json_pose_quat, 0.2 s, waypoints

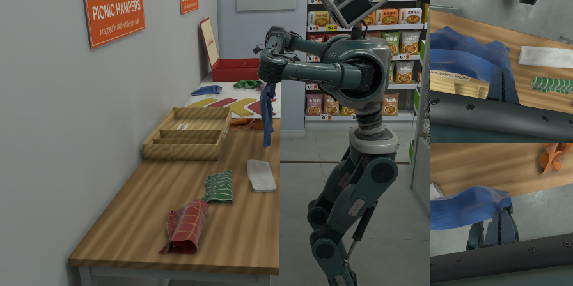R 348 -152 274, 8 0 -100, 0 -100 0, 2. L 347 22 272, 9 0 -100, 1 100 0, 2. Base. Camera 318 1829 706, 14 -93 -34, -99 -13 -4
{"right": {"position": [0.348, -0.152, 0.274], "rotation": [0.002, -0.999, 0.001, -0.042], "gripper": 0.002}, "left": {"position": [0.347, 0.022, 0.272], "rotation": [0.043, 0.004, 0.999, 0.001], "gripper": 0.002}, "base": [0.000, 0.000, 0.000]}

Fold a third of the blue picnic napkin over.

{"right": {"position": [0.323, -0.153, 0.265], "rotation": [0.005, -1.000, 0.001, -0.028], "gripper": 0.000}, "left": {"position": [0.322, 0.022, 0.264], "rotation": [0.034, 0.004, 0.999, 0.002], "gripper": 0.000}}
